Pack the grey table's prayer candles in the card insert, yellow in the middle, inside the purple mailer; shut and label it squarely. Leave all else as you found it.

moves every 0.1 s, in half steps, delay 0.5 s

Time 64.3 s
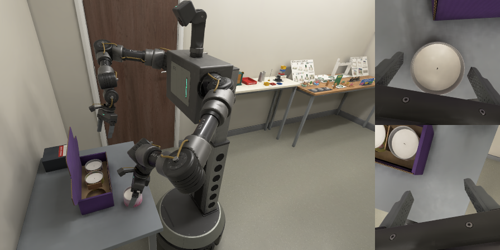C530 R392654484480594473420501560087e383558551 L446683408466594496488500599110e502598361

L500500500500500500473
hold
hold
hold
hold
hold
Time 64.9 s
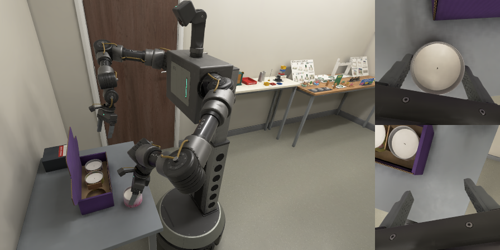C530 R392654484480594473420500560087e383558551 L446683408466594496488500599079e502598361

R500500500500500500460 L500480500
R500500500500500500460 L500458500500502500500
R500500500500500500460 L503432503500506500500
L507412505500512500500
R501500501500500500460 L508398506500520500500
R501500501500500500473 L501398507500526500500
L474416507500536500500
L442440504500546500500e487454501
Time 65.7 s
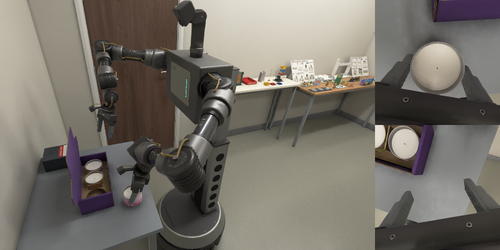C530 R392654484480594473420500560086e383558551 L446679408466594496488500599079e501596360

L415468501500552500500
L400486498500552500500
L395496499500552500500
L397500498500552500500
L398504497500550503500
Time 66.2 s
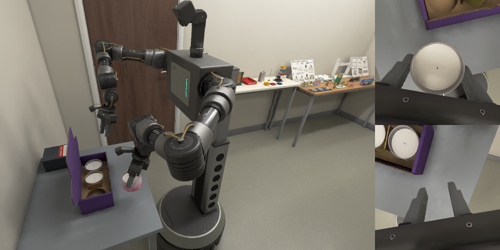C530 R392654484480594473420500560030e383558551 L445656409466594503508500600079e501580357

L408514496500544503500
L432540493500530503500
L456564493499516501500
L482574495
L495566497
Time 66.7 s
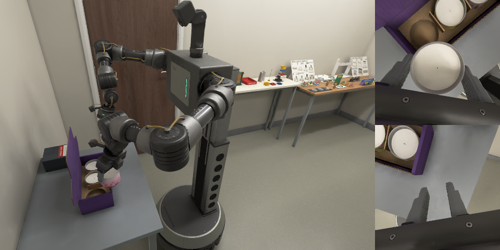C530 R392655484480594473420500560030e383558551 L421653409472594518551499586079e489577362

L500552497
L501536499
L501516501
hold
L501498501
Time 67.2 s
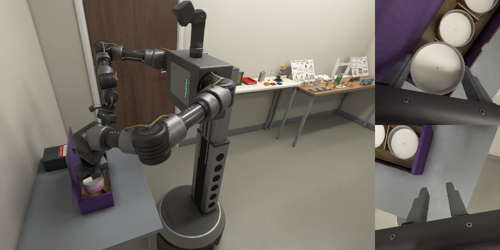C530 R392655484480594473420500560030e383558551 L405664408476594524570500571079e477583371

hold
hold
L501506499
L501514499
L503524500
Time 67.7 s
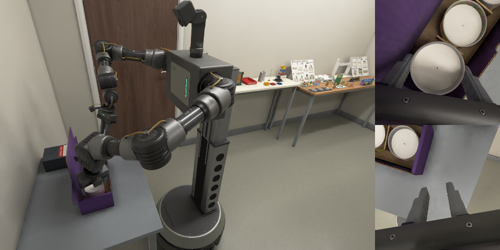C530 R392655484480594473420500560030e383558551 L405673408476594524570500572079e477588373

L501530501
L501534501
L500530500
L501518499
hold
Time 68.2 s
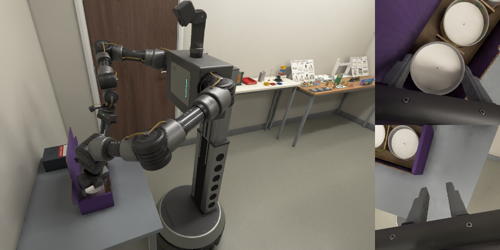C530 R392655484480594473420500560030e383558551 L405675408475594524570500572079e477588373

hold
L500500500500500500510
L500500500500500500508
hold
hold
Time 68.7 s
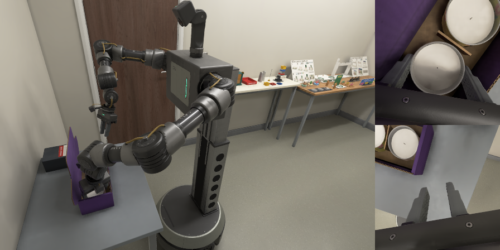C530 R392655484480594473420500560030e383558551 L405682408476594524570500572079e477593374

hold
hold
hold
hold
R498490494503490500500 L500482500
R495480488508478501500 L500462500
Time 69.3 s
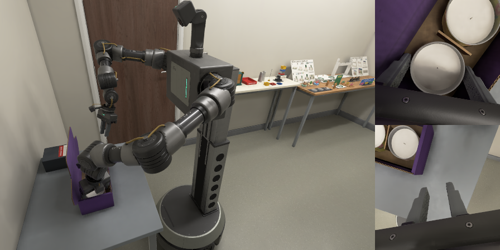C530 R392655484480594473420500560030e383558551 L405682408475594524570500572087e477593374

R491470481511468501500 L503436500
R491466478513462499500 L510422502
R490462474514458498500 L516406500499502499500
R489462475514458498500 L525404492496506496500
R485462474514460498500 L537408470492512494500
R480466475514460498500 L548420449488518489500e518426478
R473468470514458498500 L555428435484522488500e522424483
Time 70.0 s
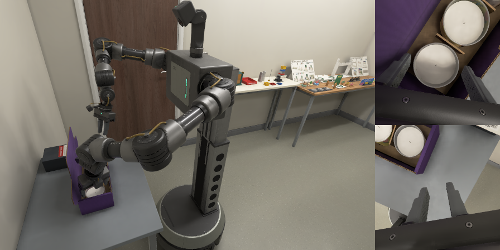C530 R391650481484596475411497546030e383555549 L406672408475594524570500572087e477589373

R465474470516458500500 L552434432482524486500e516412491
R451480466514458501500 L521438430481526485500e486402518
R441486464513460499500 L480446432480528483500e449404551
R433492463514460498500 L438466443481524485500e413430583
R430494463513462499500 L412482458484520488500
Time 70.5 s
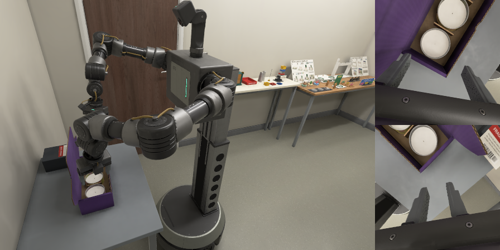C530 R387641475494599484401496510030e386547542 L414650401482596519576502565087e482573367

R441494467511468501500 L415490471486516491500
R459496475508478501500 L439494479489512494500
R480496486504488502500e513518467 L468496488
hold
hold
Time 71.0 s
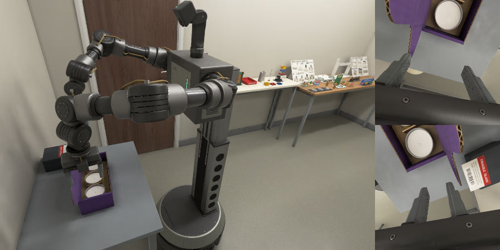C530 R373637466499600496404498473030e392543526 L411637385496600506588500547087e476552374

hold
hold
hold
R500526500500500500492 L500526500500502500460
R500552500 L500552500500502500460
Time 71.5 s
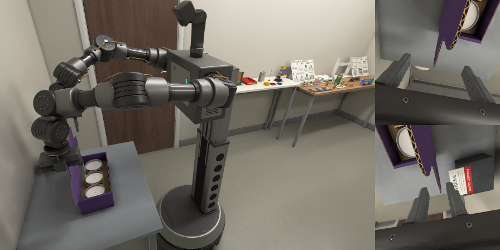C530 R366636461500600500408500460030e398547513 L401636381500600500591499540087e460552391

R500570500e491562492 L500570500500500500460
R497564497e493556493 L497564500499500501460
R499542499 L499542499499500501466
R500514500
hold
